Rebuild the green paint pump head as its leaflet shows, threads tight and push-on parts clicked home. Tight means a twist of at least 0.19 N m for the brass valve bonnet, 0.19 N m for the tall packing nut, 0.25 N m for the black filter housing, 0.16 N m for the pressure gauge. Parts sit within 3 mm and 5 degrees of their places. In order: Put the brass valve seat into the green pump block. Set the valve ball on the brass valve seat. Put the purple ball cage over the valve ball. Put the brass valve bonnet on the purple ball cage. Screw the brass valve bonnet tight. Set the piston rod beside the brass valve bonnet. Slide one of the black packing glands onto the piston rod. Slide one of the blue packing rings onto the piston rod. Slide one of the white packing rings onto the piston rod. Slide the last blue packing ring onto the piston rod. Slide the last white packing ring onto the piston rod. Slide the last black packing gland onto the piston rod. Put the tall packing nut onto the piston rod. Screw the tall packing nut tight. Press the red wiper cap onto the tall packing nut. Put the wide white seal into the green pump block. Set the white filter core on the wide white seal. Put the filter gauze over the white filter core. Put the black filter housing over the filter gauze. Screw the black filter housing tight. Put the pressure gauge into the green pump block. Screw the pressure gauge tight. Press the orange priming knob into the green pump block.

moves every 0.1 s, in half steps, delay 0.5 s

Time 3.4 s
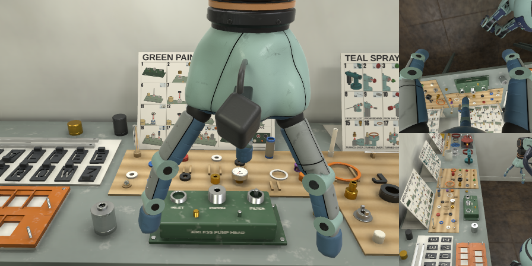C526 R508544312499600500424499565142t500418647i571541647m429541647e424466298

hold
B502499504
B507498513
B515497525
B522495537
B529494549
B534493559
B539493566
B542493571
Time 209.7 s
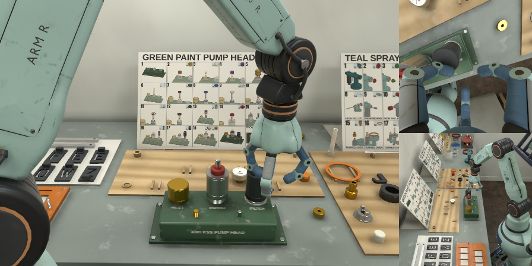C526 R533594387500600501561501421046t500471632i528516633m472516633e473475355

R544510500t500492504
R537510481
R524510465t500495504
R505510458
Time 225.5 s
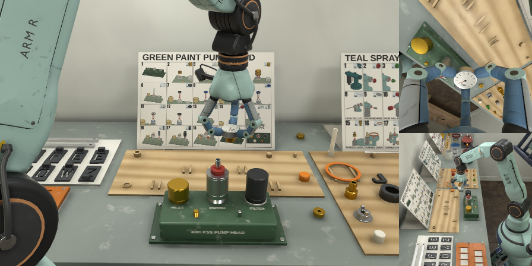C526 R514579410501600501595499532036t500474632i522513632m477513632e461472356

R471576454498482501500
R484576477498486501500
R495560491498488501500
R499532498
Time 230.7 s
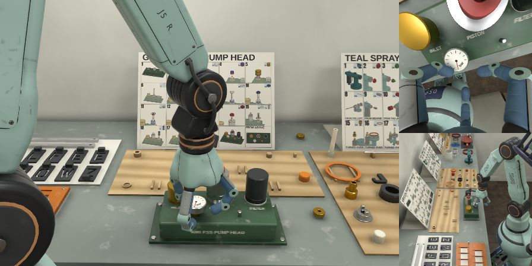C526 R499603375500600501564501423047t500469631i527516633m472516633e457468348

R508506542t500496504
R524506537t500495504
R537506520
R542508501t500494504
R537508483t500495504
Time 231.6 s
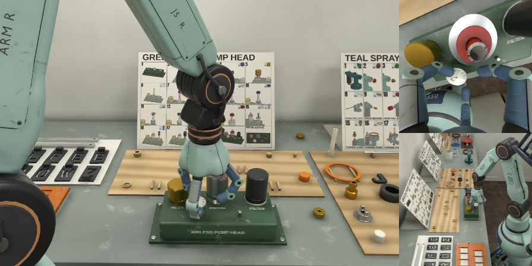C526 R504603383499600501565501424048t500468632i527516633m472516633e462470352

R459508482t500500503
R458508504t500500503
R465508520
R482508533
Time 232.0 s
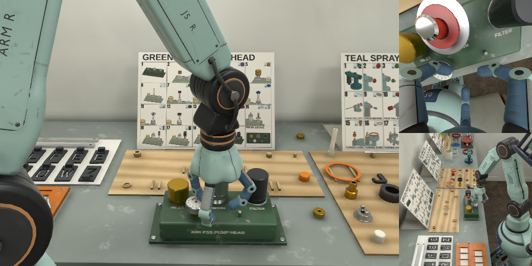C526 R506603376499600502564502423049t500465633i527516633m472516633e462470350

R500506539
R518506536t500494504
R536508525t500494503
R542508505t500494503
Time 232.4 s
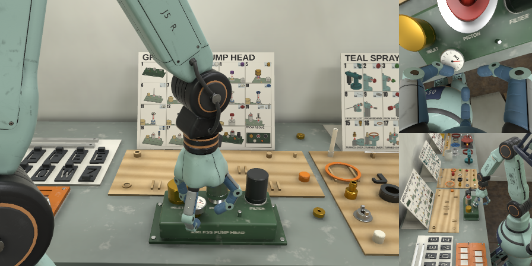C526 R499603376500600501564501423046t500471633i527516633m472516633e458468348

R540506486t500494503
R529506469
R514508460
R490508459t500500502
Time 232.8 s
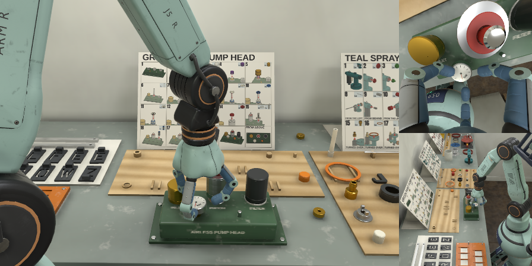C526 R500603382500600500565501424047t500470633i527516633m472516633e459469351

R471508466t500501502
R459508482t500501502
R459508501t500501502
R465506520
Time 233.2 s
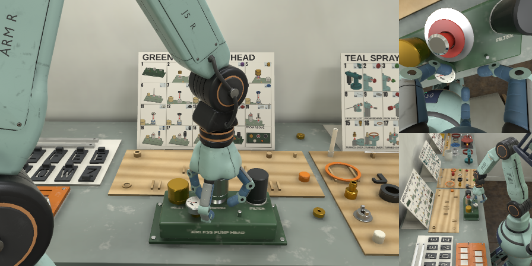C526 R507603379499600501564501424050t500464634i527516633m472516633e463471352

R477506532
R497506539
R518506538t500495503
R533508525t500495503
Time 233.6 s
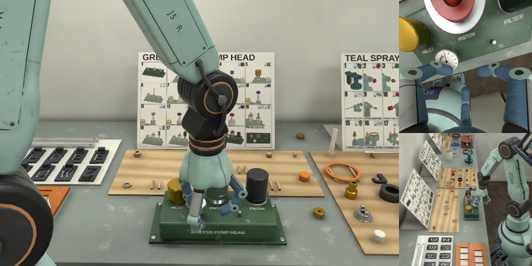C526 R502603374500600501564501423048t500467633i527516633m472516633e460469348

R542508508
R540506488
R532506472
R514508460t500498502
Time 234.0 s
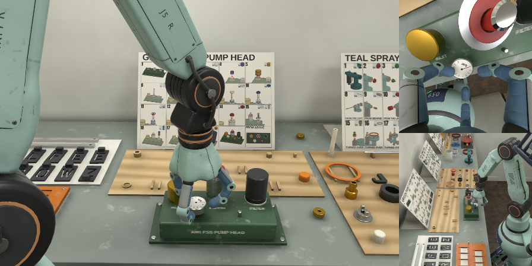C526 R498603381500600500564500424046t500470633i527516633m472516633e458469350

R496508458
R475508466t500500502
R462508478t500501502
R458506499t500501502
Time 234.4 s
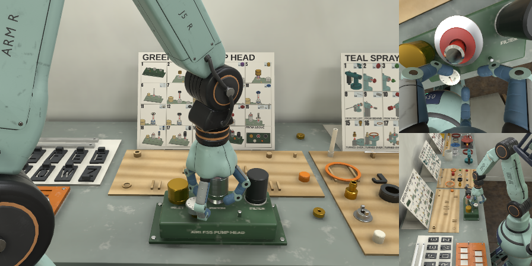C526 R506603381499600501564501424049t500466633i527516633m472516633e463471352

R462506518
R477506532
R495506540
R515506538
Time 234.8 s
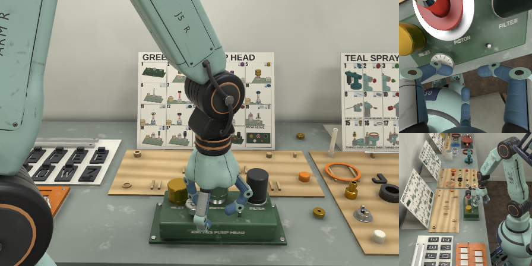C526 R504603374500600501564501423049t500467633i527516633m472516633e462469349

R532506530
R541508511t500496503
R542506492t500496503
R531506473499500498500
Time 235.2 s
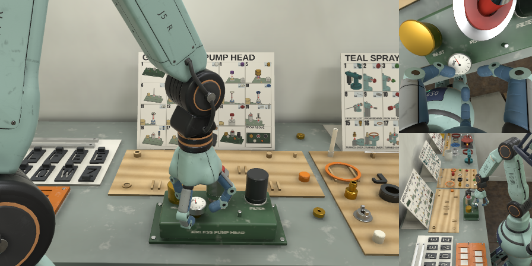C526 R498604379500600500564500423046t500471632i527516633m472516633e458469350

R517508462
R496508458
R481508463
R464508477t500500502
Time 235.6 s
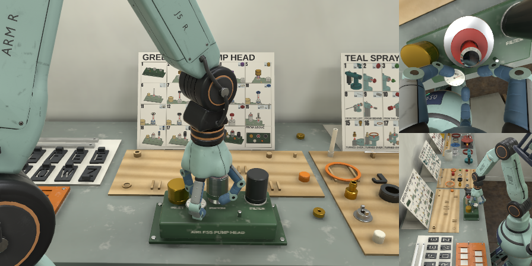C526 R504604383499600501565501424047t500469632i527516633m472516633e462471353

R458508492
R471506498t500498503
R487506498
hold
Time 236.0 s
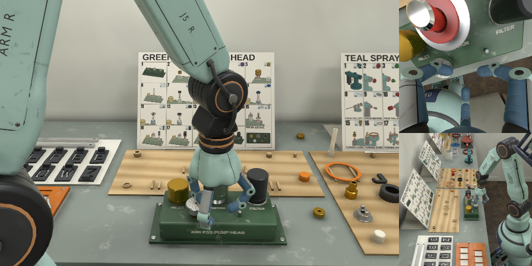C526 R506604376500600501564501423048t500467633i527516633m472516633e463470351

hold
R496496498t500495503
R496488500497502499500
R496490514499522498500t500496502
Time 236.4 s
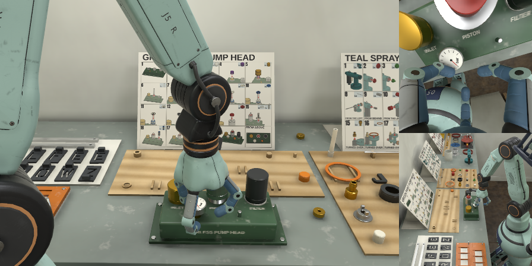C526 R500604374500600501564501423046t500471632i527516633m472516633e459469349

R495496526500544500500t500500499
R495500531500552500500
R495500531500554500500t500502498
R495498531501556502500t500501499
R494500529501550502500
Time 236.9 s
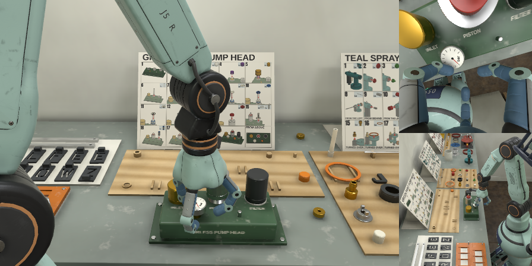C526 R500603374500600500563500423048t500467634i527516633m472516633e458468348

R497502518500530500500
R499508505500512500500
R500518500
R500526500
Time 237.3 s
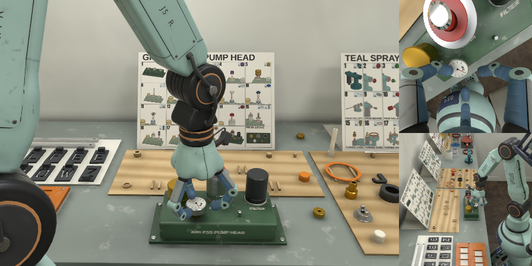C526 R498602381500600500526500403048t500468633i527516633m472516633e458469350

R500520500
hold
hold
hold
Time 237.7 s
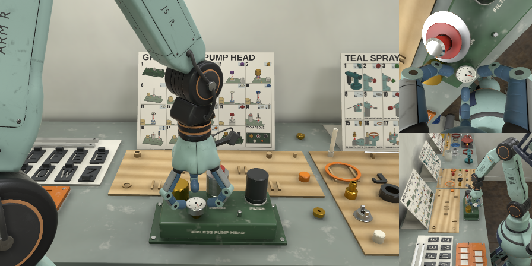C526 R498603384500600499507499400048t500468633i527516633m472516633e458470352

Rt500504500i496497500m504498500
hold
Ri496497500m505497500
Ri496497500m505497500
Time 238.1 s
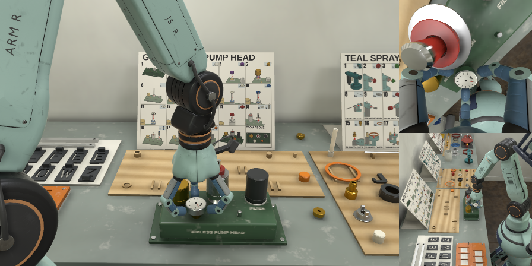C526 R498606384500600500507500400048t500468633i527516633m472516633e461471354

Rt500507500i500500499m505497500
Rt500506500m500500499
Rt500501499i498499499m502499499
Rt500504496i490494495m509495494
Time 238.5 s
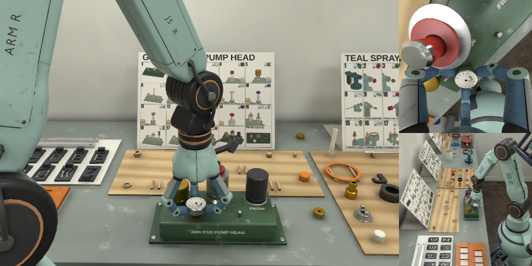C526 R498606384500600500507500400040t500472633i524514633m476514633e461471354

Rt500509494i483490491m516490490
Rt500511494i483490490m517490489
R500500500500504500500t500509495i486493493m514492492
R500498500500512500500i487493493
R500498500500516500500i486493492m514492492
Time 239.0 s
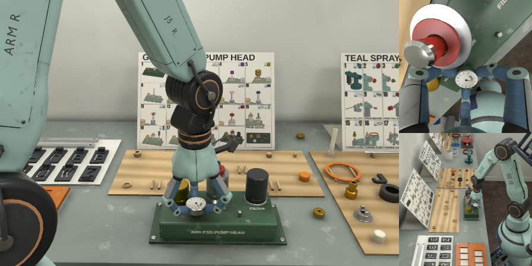C526 R498606384500600500507500400039t500474633i525514633m477514633e460471354

R501500502500518500500t500511494i484492490m516491490
R501500502500518500500t500512493i482491489m517490489
R500498500500518500500t500513493i481491488m518489488
R500498500500516500500
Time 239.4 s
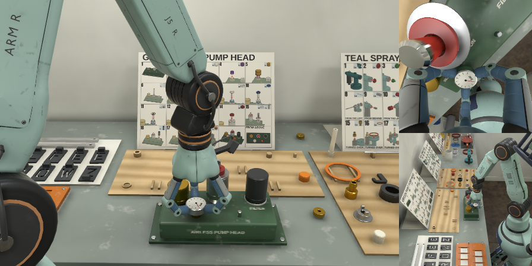C526 R498606384500600500505500400036t500474632i523513632m478513632e461471354

hold
hold
hold
hold
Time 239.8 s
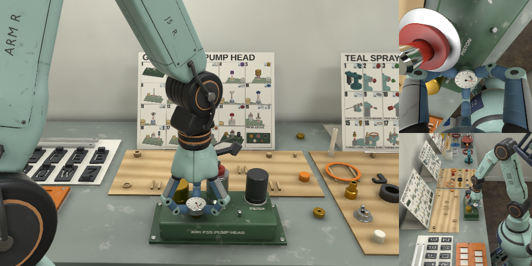C526 R498606384500600500493500400036t500474632i523513632m479514632e461471354

hold
Rm517488489
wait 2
R503498501500498500500t500507497i489496495m509493495
R503498501500496500500t500500499i499500500m501500500
R501498502500494500500t500498500i502501500m499501500
R500498500500490500500t500496500i504502500m497502500
R502498499500478500500
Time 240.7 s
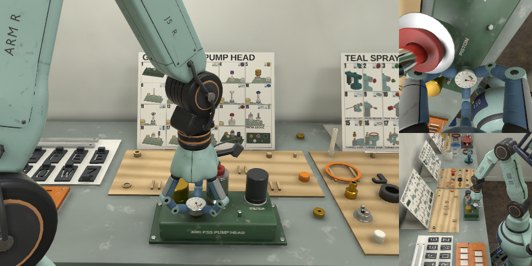C526 R497606384500600500487500401036t500474632i524512632m479514632e460471354

R500500500500466500500m499501499
R500500500500476500500i500499500
Ri500499500
R500500500500498500500
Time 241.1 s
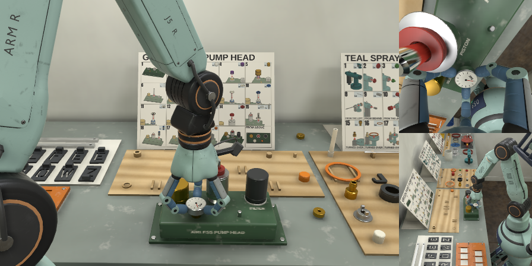C526 R498606384500600500492500400040t500472632i526514633m477515633e460471354

hold
hold
hold
hold
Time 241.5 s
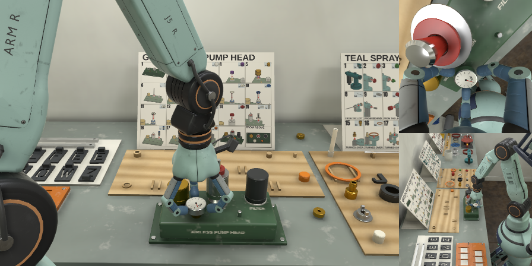C526 R498606384500600500508500400044t500470632i527514633m476516632e460471354

R500502500
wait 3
Rt500506500i495499500m503497500
hold
Ri495499500m503497500
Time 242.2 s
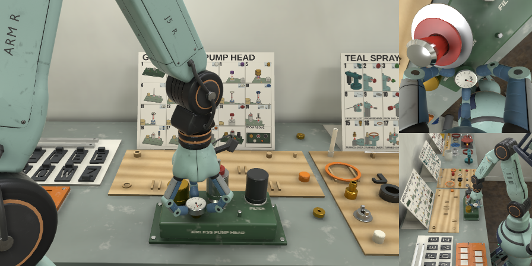C526 R498606384500600500509500400044t500470632i527514633m476516632e461471354

Rt500501499i496499498m503497498
Rt500507495i489494493m511493493
Rt500511494i484491490m516490490
R500500500500504500500i485492491m515491491
R500498500500512500500t500510495
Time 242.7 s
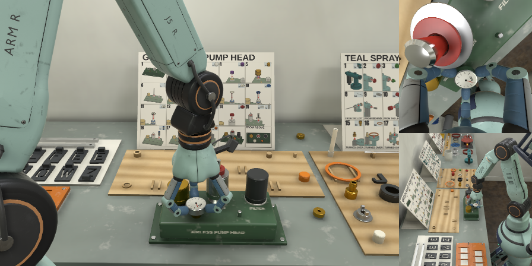C526 R498606384500600500509500400038t500474633i524514633m477514633e460471354

R500498500500518500500
R500498500500520500500t500511494i483492490m515490490
R500500500500518500500t500513492i481491488m517488488
R500500500500514500500t500515492i479491487m518487487
R500498500500510500500
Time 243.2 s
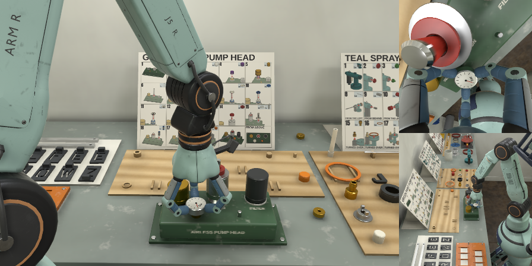C526 R498606384500600500505500400036t500475632i524512632m478514632e461471354

R500500500500498500500
Ri478491486
hold
hold
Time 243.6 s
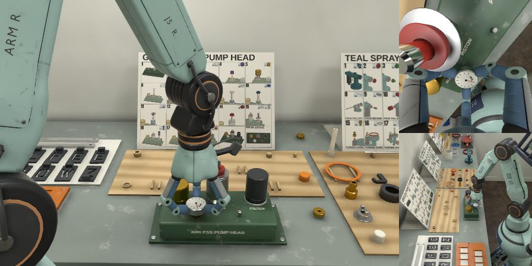C526 R498606384500600500493500400036t500475632i524511632m479514632e460471354

hold
Rt500511494i483493491m514490491
R500498500t500504498i494497497m505496497
Rt500499500i501500500m499500500
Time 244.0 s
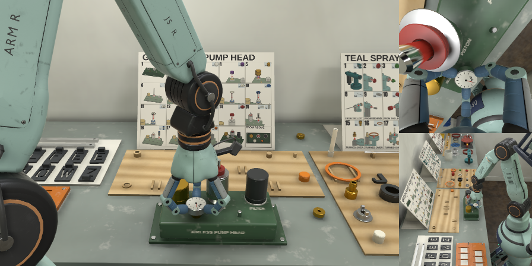C526 R498606384500600500494500400036t500475632i524512632m479514632e460471354

R500492500t500497500i503502500m497501500
R500466500t500496500i503502500m497502500
R504436502
R510412506500498500500t500498500i501501500m498501500
R521402513t500498500i500501500m498500500
R545412529498498501500
R566434542498498501500i500501500
R584470553i500501500
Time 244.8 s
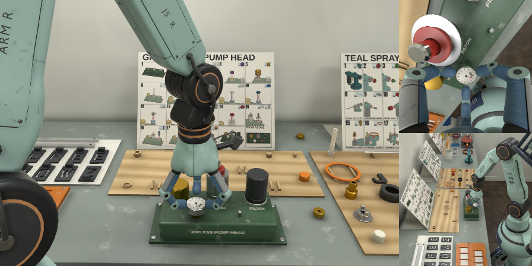C526 R498599384500600500494500400043t500471632i527514632m475516632e456468349

R593500559500498500500
R594522561
R593532559500498500500
R590540559
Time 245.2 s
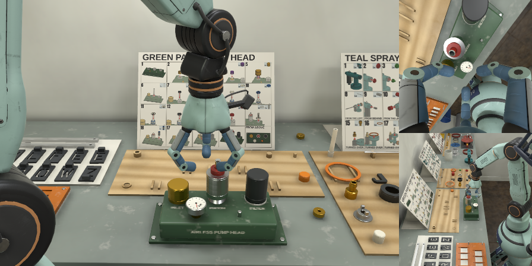C526 R507581390500600500496500400045t500469632i527514632m474516632e453467345

R587548558501498497500
R586552556
R586552556502498499500
R585552555502496499500
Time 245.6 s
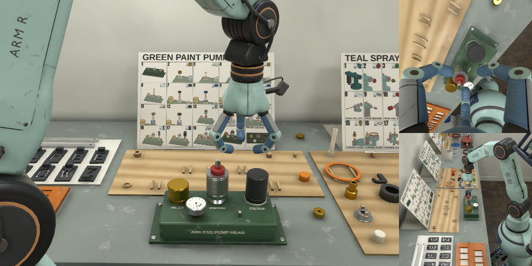C526 R526583403499600499497499400046t500469632i527515632m474516632e469475358

R587554554
R585558555
R579560551
R560560539501498497500
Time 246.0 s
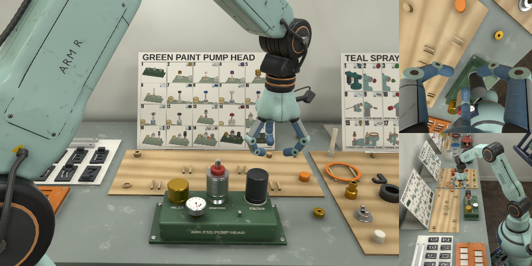C526 R545593416499600499498499400046t500469632i527515632m474516632e485489369

R536554523
R516534512
hold
hold
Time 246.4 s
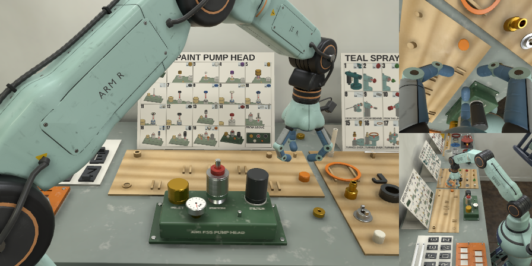C526 R563605428499600499499499400046t500469632i527515632m474516632e500510378

R500502500502500499500
R500502500
hold
hold
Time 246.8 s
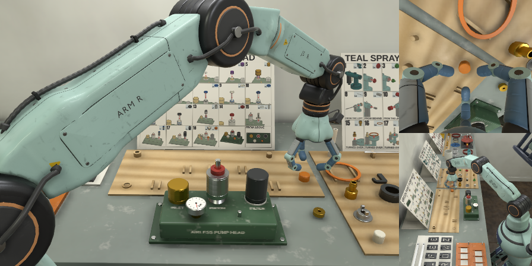C526 R568612431500600499500499400046t500469632i527515632m474516632e504519381

R501516502t500504500i496498500m504497500
R501530502
R501532502i496498500
R503522501t500505500i496498500m504498500
R500514500i496498500m504498500
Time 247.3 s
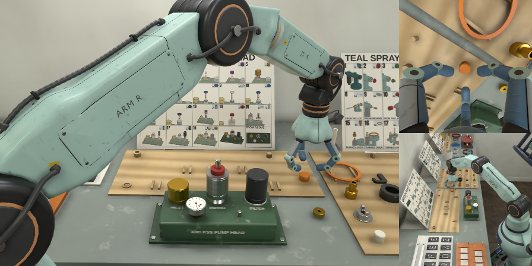C526 R568613431500600500500500400046t500469632i527515632m474516632e504519381

Rt500504500i496498500
R500500500t500503500i496498500m504498500
Rt500503500i496498500m504498500
Rt500503500i496498500m504498500
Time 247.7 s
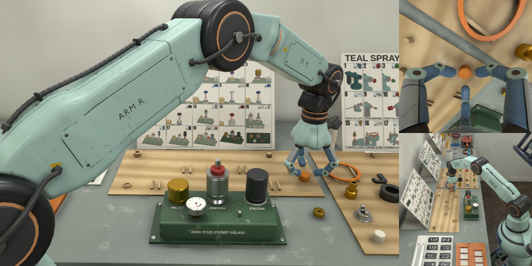C526 R568617431500600500500500400038t500473632i524513632m477513632e505521382

Rt500503500i496498500m504498500
Rt500504500i496498500m504498500
Rt500504500i496498500m504497500
Rt500501499i497498498m503498498
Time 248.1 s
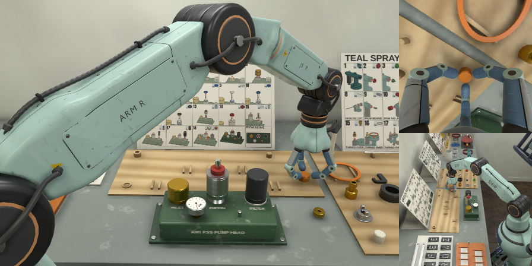C526 R568619431500600500500500400029t500477632i520511632m481511632e505522382

Rt500505496i492495494m508495494
Rt500509493i487492489m513492489
hold
hold
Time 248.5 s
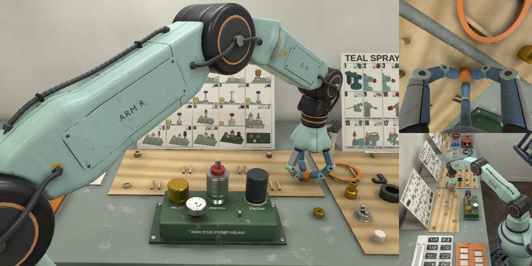C526 R568619431500600500500500400022t500480633i516510633m484509633e505522382

R500472500
R496442498
R487420486
R477412476
R460418463
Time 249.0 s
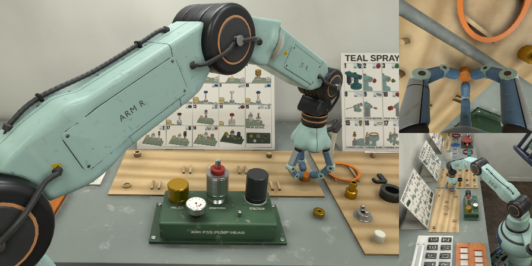C526 R568619431500600500500500400022t500480633i516509633m485509633e505522382

R445434449
R435452436
R429468430
R426476429
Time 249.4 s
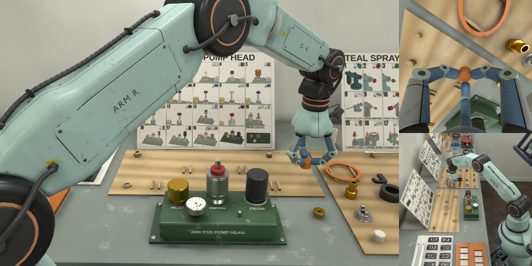C526 R565603429500600500500500400021t500480633i516509633m485509633e501510378

R426476429
R425476428
R424478429
R424482429
